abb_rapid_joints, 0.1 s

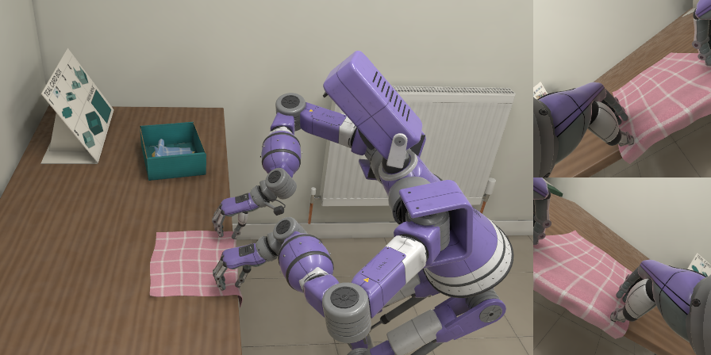R joints 132 41 -112 125 29 -75 101, 551 -93 28, 26 0 -97, 97 0 26, 24, tips 15 20 127, 21 59 125, 4 60 126, -13 60 121. L joints 111 46 -89 126 25 -80 85, 551 105 27, 26 0 -97, -97 0 -26, 26, tips 15 -18 127, 21 -59 125, 4 -60 126, -12 -60 122. Torso joints 276. Base. Camera 609 1202 1051, -11 -84 -54, -99 9 6
T_ROB_R: MoveAbsJ [131.7,41.1,-112.2,125.4,28.7,-75.2,100.8], vmax, fine, tool0;
T_ROB_R: g_MoveTo 24.4;
T_ROB_R: Set_thumb [14.8,20.1,127.0];
T_ROB_R: Set_index [21.0,59.4,125.1];
T_ROB_R: Set_middle [4.2,59.6,125.6];
T_ROB_R: Set_ring [-12.5,60.0,121.5];
T_ROB_L: MoveAbsJ [111.5,46.4,-89.5,125.9,24.7,-80.4,85.3], vmax, fine, tool0;
T_ROB_L: g_MoveTo 26.1;
T_ROB_L: Set_thumb [14.7,-18.4,126.5];
T_ROB_L: Set_index [21.0,-59.4,125.5];
T_ROB_L: Set_middle [4.1,-59.6,125.5];
T_ROB_L: Set_ring [-12.0,-60.0,122.0];
Set_torso [276.5];
Set_base [0.0,0.0,0.0];

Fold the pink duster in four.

T_ROB_R: MoveAbsJ [132.1,41.2,-112.0,125.7,29.2,-75.4,100.5], vmax, fine, tool0;
T_ROB_R: g_MoveTo 14.9;
T_ROB_R: Set_thumb [14.8,31.3,125.4];
T_ROB_R: Set_middle [4.2,59.5,125.7];
T_ROB_R: Set_ring [-12.6,60.6,121.5];
T_ROB_L: MoveAbsJ [111.8,46.4,-89.1,126.0,25.2,-80.7,84.9], vmax, fine, tool0;
T_ROB_L: g_MoveTo 18.1;
T_ROB_L: Set_thumb [14.7,-28.7,125.5];
T_ROB_L: Set_index [21.0,-59.3,126.0];
Set_base [0.1,0.0,0.0];
